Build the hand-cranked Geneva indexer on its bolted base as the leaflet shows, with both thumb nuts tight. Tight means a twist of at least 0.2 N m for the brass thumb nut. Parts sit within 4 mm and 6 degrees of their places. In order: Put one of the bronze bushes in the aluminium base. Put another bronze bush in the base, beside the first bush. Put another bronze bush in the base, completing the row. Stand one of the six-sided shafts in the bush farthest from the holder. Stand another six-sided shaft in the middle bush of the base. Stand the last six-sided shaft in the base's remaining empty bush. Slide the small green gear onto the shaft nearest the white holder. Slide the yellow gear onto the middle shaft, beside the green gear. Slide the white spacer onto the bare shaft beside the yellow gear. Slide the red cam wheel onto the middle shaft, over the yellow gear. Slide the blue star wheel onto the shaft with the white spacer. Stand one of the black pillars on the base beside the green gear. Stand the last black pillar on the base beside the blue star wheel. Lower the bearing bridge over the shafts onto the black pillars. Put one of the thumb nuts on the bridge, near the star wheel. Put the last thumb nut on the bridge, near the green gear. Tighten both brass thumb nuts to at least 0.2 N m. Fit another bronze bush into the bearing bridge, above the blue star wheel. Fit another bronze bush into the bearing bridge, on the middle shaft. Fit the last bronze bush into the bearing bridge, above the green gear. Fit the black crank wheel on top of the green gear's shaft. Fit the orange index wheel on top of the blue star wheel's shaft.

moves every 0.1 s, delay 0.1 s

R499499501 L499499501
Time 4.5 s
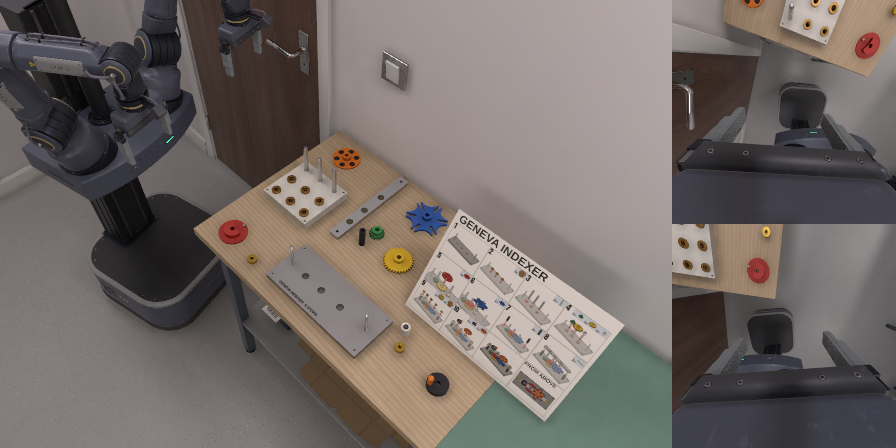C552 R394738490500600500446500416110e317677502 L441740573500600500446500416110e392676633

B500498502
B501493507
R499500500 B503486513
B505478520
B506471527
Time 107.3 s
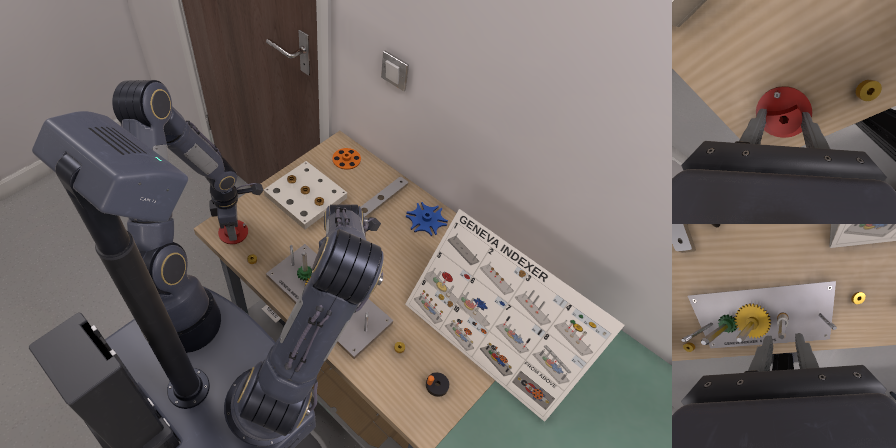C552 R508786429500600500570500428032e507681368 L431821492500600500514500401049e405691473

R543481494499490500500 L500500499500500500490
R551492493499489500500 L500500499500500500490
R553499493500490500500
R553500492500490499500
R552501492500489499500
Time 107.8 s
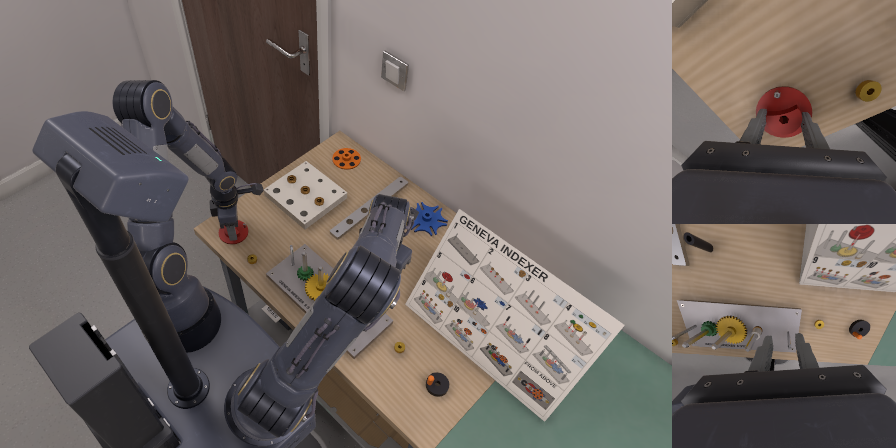C552 R532780426499600500581501441032e512682360 L431821492500600501515501401049e405691473

R551504493500489499500
R543514494500491500500
R533524495500493500500
R520526497501496499500
R508520498501498499500
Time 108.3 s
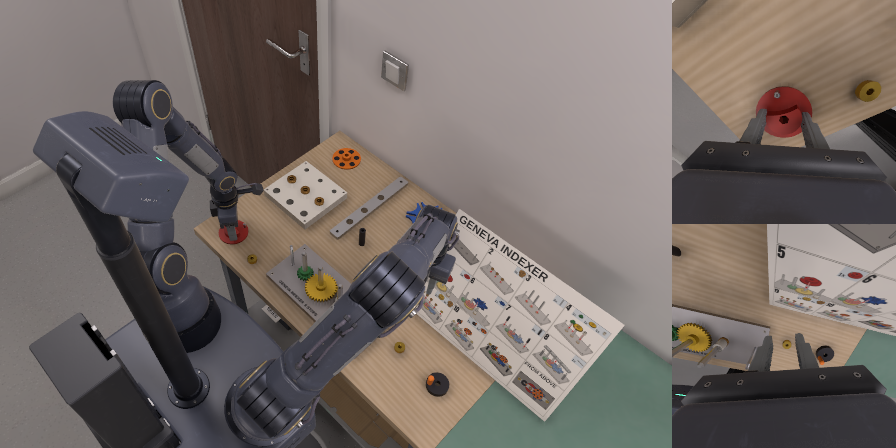C552 R554787423499600499589500455032e522688362 L431821492500600500515500401049e405691473

R501510499
hold
R499500499
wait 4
R499499500
hold
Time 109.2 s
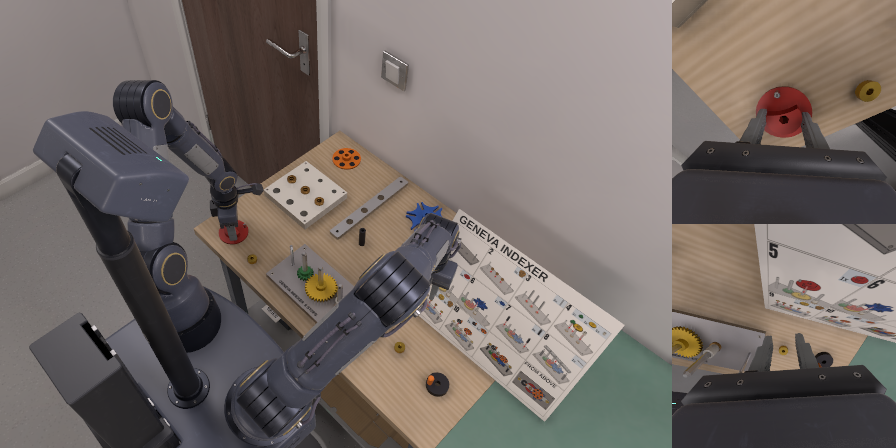C552 R555791422500600500590500456032e524690364 L431821492500600501514501401049e405691473

hold
hold
L499484499
L499467499
L500451499
L501444499
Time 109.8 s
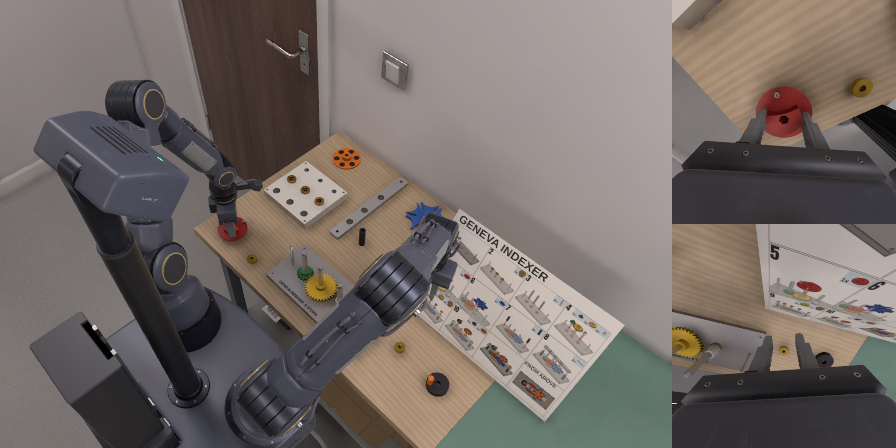C552 R555791423500600500590500456032e524690364 L431815492500600500515500401049e401687468

L506443498
L511445497500499500500
L515460495500493500500
L519473495500487500500
L520485494499483500500
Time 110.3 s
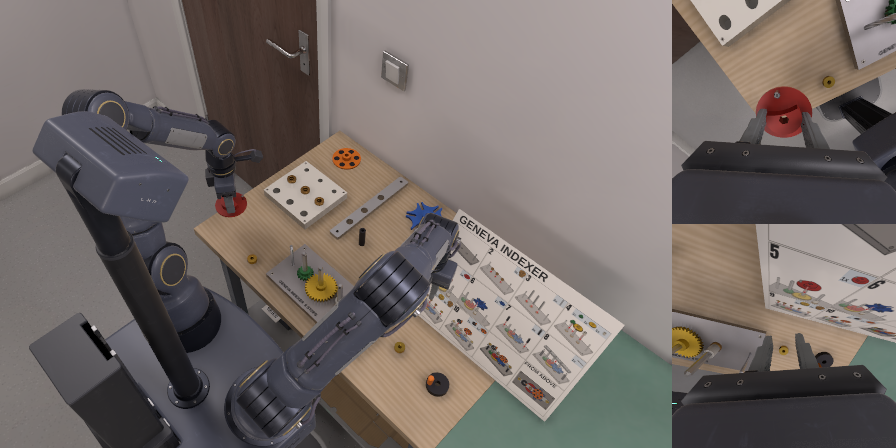C552 R555791422500600500590500456032e524690364 L435788490500600501518501402049e391679449

L520490494500481500500
L521493494500480499500
L523495494500480499500
L524498493500480500500
L525499492500480500500
